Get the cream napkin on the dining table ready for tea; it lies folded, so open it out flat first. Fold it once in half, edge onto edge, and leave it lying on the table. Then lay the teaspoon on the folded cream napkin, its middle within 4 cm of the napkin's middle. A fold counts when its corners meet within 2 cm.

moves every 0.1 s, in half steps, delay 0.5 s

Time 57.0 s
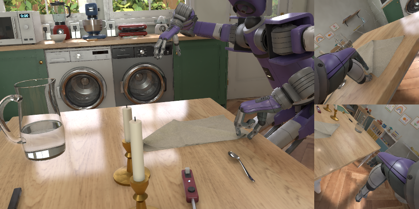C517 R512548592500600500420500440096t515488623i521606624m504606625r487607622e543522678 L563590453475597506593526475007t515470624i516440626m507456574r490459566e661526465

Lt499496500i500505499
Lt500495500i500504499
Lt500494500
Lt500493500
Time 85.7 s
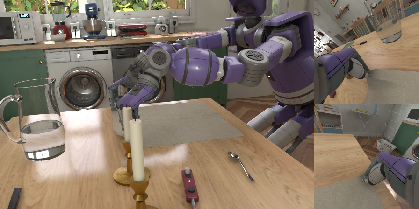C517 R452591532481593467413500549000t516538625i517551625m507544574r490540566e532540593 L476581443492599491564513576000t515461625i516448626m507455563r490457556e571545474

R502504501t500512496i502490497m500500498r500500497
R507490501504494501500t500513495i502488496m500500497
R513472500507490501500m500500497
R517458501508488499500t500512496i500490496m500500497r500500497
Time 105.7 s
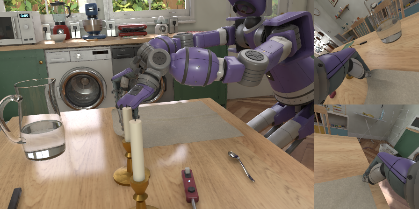C517 R457584531484594471409497541000t515538625i518552626m507544573r490541565e529536598 L476581443492599491564513576000t515461625i516448626m507455563r490457556e571545474

R506512492497506500500
R505512494t501501500
R501514498
R500512500
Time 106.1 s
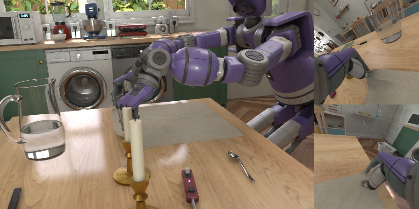C517 R458587528481593469412498547019t514523624i515571626m507544574r490540566e530538595 L476581443492599491564513576000t515461625i516448626m507455563r490457556e571545474

R500508500
R500504500
hold
hold
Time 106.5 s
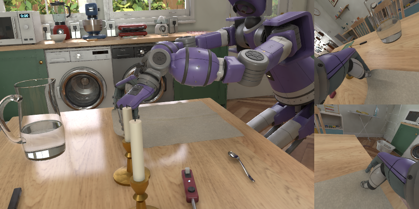C517 R459590527480593468413498549019t515523624i515571626m507544574r490540566e532540593 L476581443492599491564513576000t515461625i516448626m507455563r490457556e571545474

R496502502498500499500
R492502504498500496500
R489502507
R488500508
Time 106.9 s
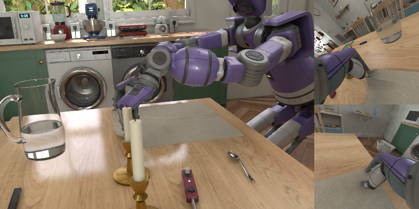C517 R459591527480593468413498549018t515524624i515571626m507544574r490540566e532540593 L476581443492599491564513576000t515461625i516448626m507455563r490457556e571545474

R486500507
R489502504i500499500
R496502502500500503500
R500504500502500504500
Rt500501500
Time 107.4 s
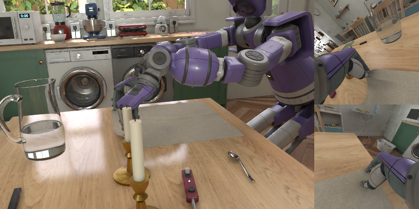C517 R458591528482593468413500549018t515524624i515571626m507544574r490540566e532540593 L476581443492599491564513576000t515461625i516448626m507455563r490457556e571545474

hold
hold
R500506500500500497500t499501500
R499506502498500496500
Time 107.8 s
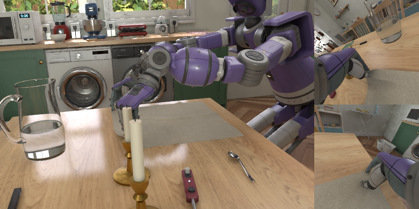C517 R456591528481593468413499549018t515524624i515570626m507544574r490540566e532540592 L476581443492599491564513576000t515461625i516448626m507455563r490457556e571545474

hold
hold
R500506500
hold
Rt499504500i499496500
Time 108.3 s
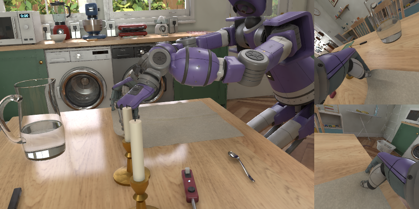C517 R456591528482593468413500549017t516524624i515570626m507544574r490540566e532540592 L476581443492599491564513576000t515461625i516448626m507455563r490457556e571545474

Rt500506500i500494500
R503506500i500493500
R504506498t500506500i501492500
R505506497t499505500i500492500
R507506495t499505500i500492500
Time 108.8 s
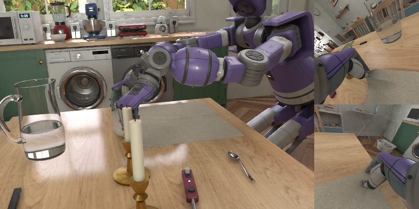C517 R456591529482593467413500549017t515524625i516569626m507544574r490540566e532540592 L476581443492599491564513576000t515461625i516448626m507455563r490457556e571545474

R505506497500500500500t500505500i501492499
R505506497t500505500i501491499
R504506498t500505500i501492499
R504504498t500505500i501494499
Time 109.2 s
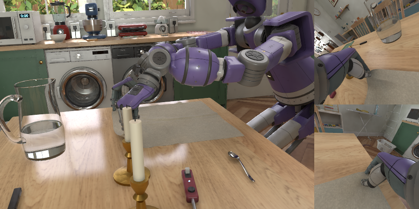C517 R456591528482593467413500549008t516530625i516563626m507544574r490540566e532540593 L476581443492599491564513576000t515461625i516448626m507455563r490457556e571545474

R503504500502500501500t500506500i501495499
Rt499507500
Rt499505499i500496499
Rt500509497i501491497m500500498r500501498
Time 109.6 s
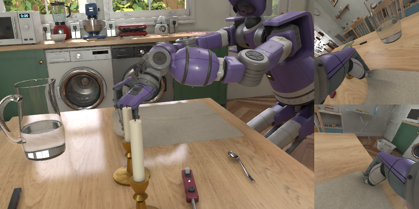C517 R457591528481593467413500549000t516537625i516552626m507544574r490540566e532540593 L476581443492599491564513576000t515461625i516448626m507455563r490457556e571545474

Rt500512495i502487495m500500497r500500497
Rm500500497
Rm500500497r500500497
R501504498t500515496i502489496m500500497r500500497
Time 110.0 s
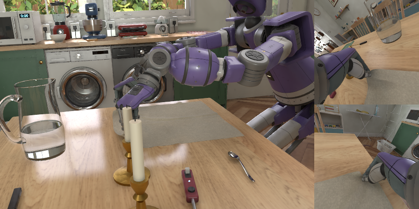C517 R458591528481593468413499549000t516539626i517553626m507544574r490540566e532540593 L476581443492599491564513576000t515461625i516448626m507455563r490457556e571545474

Rm500500497
R501502498501498498500m500500497r500501497
R507488501504492498500i502488496m500500497
R510470503507486498500m500500497r500501497
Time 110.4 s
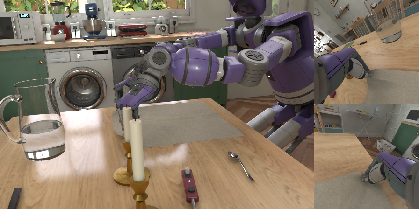C517 R458591528481593468413499549000t516537626i517550625m507544570r490540563e532540593 L476581443492599491564513576000t515461625i516448626m507455563r490457556e571545474

R511456506508484499500t500514496i502489496m500500497r500501497
R513456503510484500500t500510497i501491497m500501498r500501498 L500500500
R510472503506488499500i501492497m500500501r500501501
R503492503i501491497r500500502
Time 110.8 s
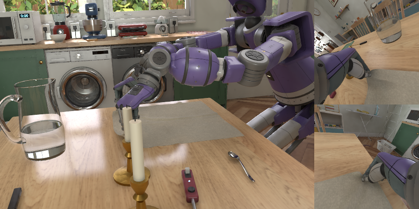C517 R458590528482593469412499547000t516538626i517551625m507544567r490541559e531540594 L476581443492599491564513576000t515461625i516448626m507455563r490457556e571545474

Rm500500503r500499503
Rm500500502
hold
hold
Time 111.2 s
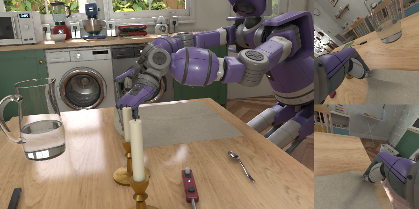C517 R461582529486595472407497537000t515538626i517552626m507544565r490542557e529535599 L476581442492599491564513576000t515461625i516448626m507455563r490457556e571545474

R519480502506492499500 L522480505500510500500
R540460507508482499500 L545458508500522500500
R557446513510476500500 L566444511500530500500
R565446515513472500500t500511497 L575440515501534498500
R571454515514470499500t500512497i502490497 L580450517501536498500
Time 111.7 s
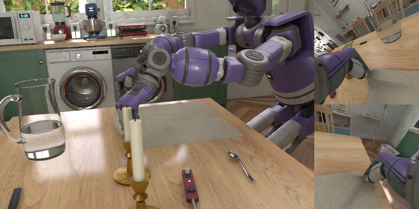C517 R461582529486595472407497536000t515538626i517551626m507544568r490541560e528535599 L476581443492599491564513576000t515461625i516448626m507455563r490457556e571545474

R572466513513470500500t500513496i502489496m500500499r500501499 L580460516501536498500
R572472513513468500500t501513496i502488496m500500498r500501498e494486542 L583466516501538498500e593472465
R571480514512468502500t501514495i502487495m500500497 L580474516503538497500
R571486514512468502500m500500497r500501497 L578482515503538497500
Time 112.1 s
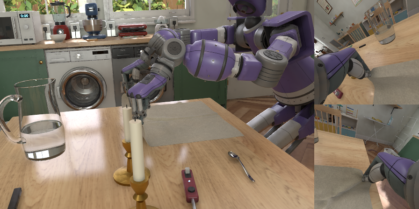C517 R472572531490597478402494520000t515538626i517551626m507544568r490541560e525529610 L489570445490599492578513561000t515461625i516448626m507455563r490457556e587543463

R571492514512468502500m500501498 L577488517501536498500
R569498513509466502500m500501498 L577496517501536498500
R568506515509466502500 L578504515503538497500
R567512513509466502500 L575512515503538497500
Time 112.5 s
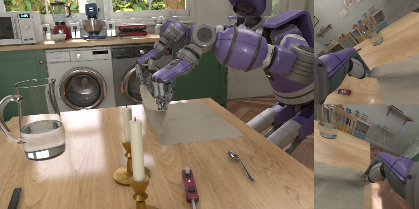C517 R488566535493599485400492496000t515539626i517552626m507544566r490542558e524525619 L506563449489599495592512538000t515460625i516448626m507455563r490457556e606538456

R567516513507466501500 L574520514501536498500
R567520513507464501500 L575526515501536498500
R568524515506464502500t501512496i502488496 L577530517501538498500e563468515
R569532513504464501500t500509497i501491497m500500501r500500501 L577540514501538498500
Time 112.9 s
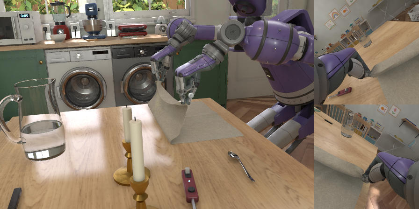C517 R506565538493599491406490467000t515539626i517552626m507545563r490543556e524523626 L525563453490599499599510508000t516460625i516448626m507455563r490457556e625531454

R571540514504466501500m500499503r500499502 L578548515501536498500
R570544516503468500500m500499504r500499503 L577558517501532498500
R563548515501472498500 L569562513500528500500
R542550509501482498500m500500502r500499502 L548558508500520500500
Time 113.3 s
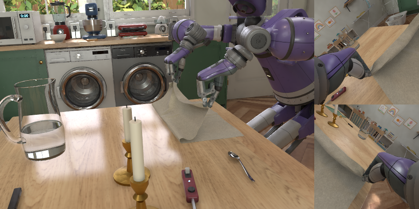C517 R519569541493600493417491446000t515539625i517552626m507545563r490543556e524525632 L539568456491600501598509483000t516460625i516448626m507455563r490457556e641523457

R520546504500490500500 L525548505
R507526501498496499500 L509530502500504497500
R502508501m500500501
hold
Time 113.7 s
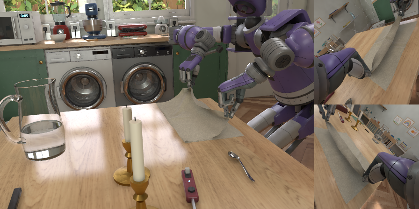C517 R534579545494600494432491427000t515538626i517551625m507544567r490542559e524530636 L556580460491600504591509460000t516460625i516448626m507455563r490457556e651518461

hold
hold
hold
hold
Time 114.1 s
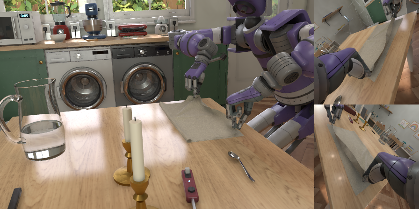C517 R537585545495600493436491424000t515538626i517551625m507544568r490541560e524534637 L559586461492600504589509456000t516460625i516448626m507455563r490457556e651519461

hold
R503510503 L504508498
R509518505 L508516499
R511520506 L511518499
R508518506 L511516499
R505512504 L506510499
hold
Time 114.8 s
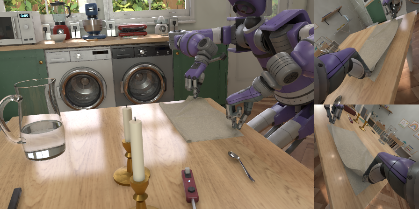C517 R537586545495600493435492424000t515538626i517551625m507544568r490541560e524535637 L559587461493600504589508456000t516460625i516448626m507455563r490457556e651519461

hold
hold
R502498501t501508498i501495498r500500501 L501500498t500491497i502509497m500500501r500500501
R503500503t501500499i500503500m500499503r500500503 L505500497t499500498i500499499m500501505r500501504
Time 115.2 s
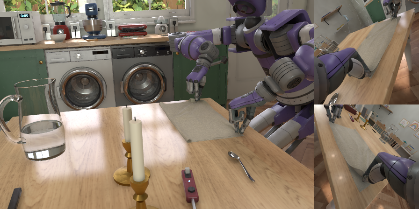C517 R539589546495600493435492424000t515538626i517551625m507544568r490541560e524538637 L561590460492600504589509456000t516460625i516448626m507455563r490457556e652519461

R503500505t500492499i498513500m500499505r500499505 L507500495t499511499i499488500m499499507r500503507
R505498507t500489499i498517500m500500506r500499505 L508500496t499514499i498485499m499501509r500501506
R505494507t500489499i498516499 L509500495t499514500i498485499m500502505r500501506
R505492507t500494500i499508500 L509498495t500507501i499492500m500501504r500500504
R505490507t500498500 L511498493t500503500m500500502
R506486505 L511496493i500500501
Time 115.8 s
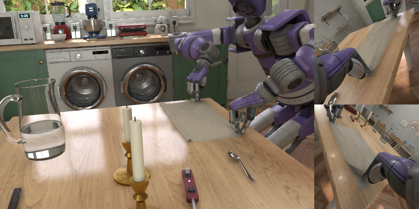C517 R539589547495600493435492424000t515537626i517551625m507543570r490541562e525538638 L562590460492600504589509456000t516461624i517446626m507456566r490458558e653519461

R505478504 L509488495i500501500
R502472504 L508478496
R500470503 L503460497500498500500
R500470500 L498448493500496500500
